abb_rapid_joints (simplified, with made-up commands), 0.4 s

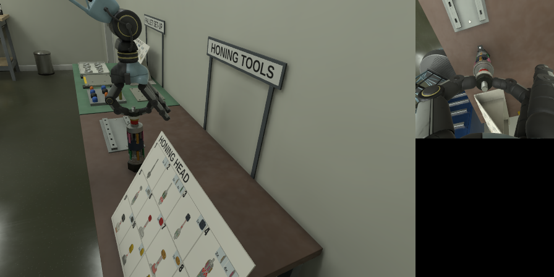R joints -15 23 -42 109 17 53 20, 623 -209 220, 2 -4 -100, 57 -82 5, 28, tips 0 -28 157, 30 111 169, 0 24 159, -30 108 170. Torso joints 437. Camera 15 -759 580, 80 36 -48, 45 -89 9
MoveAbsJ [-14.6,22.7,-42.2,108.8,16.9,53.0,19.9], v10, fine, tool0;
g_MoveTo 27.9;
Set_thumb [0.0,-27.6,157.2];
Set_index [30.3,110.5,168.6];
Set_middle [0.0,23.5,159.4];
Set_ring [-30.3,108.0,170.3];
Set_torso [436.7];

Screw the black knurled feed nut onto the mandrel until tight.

MoveAbsJ [-22.5,26.8,-52.9,108.1,22.3,55.9,57.5], v150, fine, tool0;
g_MoveTo 12.9;
Set_thumb [0.0,-19.2,153.3];
Set_index [30.3,103.5,173.0];
Set_middle [0.0,8.4,152.4];
Set_ring [-30.3,108.5,170.2];
